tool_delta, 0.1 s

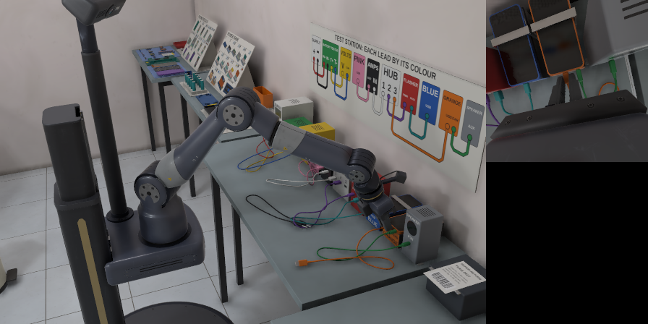R 357 777 1143, 40 90 15, 34 1 -94, 11. Base. Camera 1638, -2 45 89, 100 4 0

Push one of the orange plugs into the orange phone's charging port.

R507500503499503500489 B500500500
